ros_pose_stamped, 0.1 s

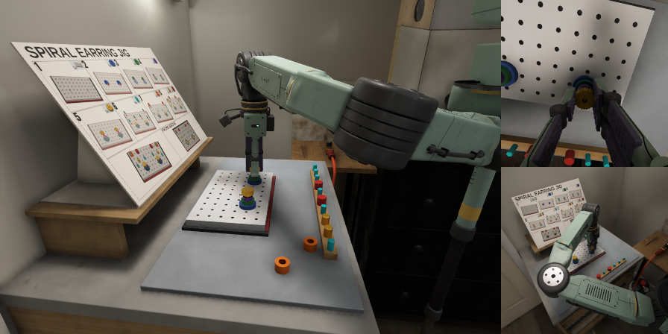R 689 -64 74, 0 0 -100, 18 -98 0, 22. Base. Camera 601 588 345, 14 -91 -38, -99 -14 -1
pose: {position: {x: 0.6886, y: -0.0642, z: 0.0736}, orientation: {x: 0.996, y: 0.092, z: 0.001, w: 0.000}}
gripper: {position: 0.0219}
base: {forward: 0.0000, left: 0.0000, turn_left: 0.000}

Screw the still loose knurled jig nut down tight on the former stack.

pose: {position: {x: 0.6886, y: -0.0642, z: 0.0736}, orientation: {x: 0.988, y: -0.152, z: 0.001, w: 0.000}}
gripper: {position: 0.0000}
base: {forward: -0.0001, left: 0.0002, turn_left: 0.000}
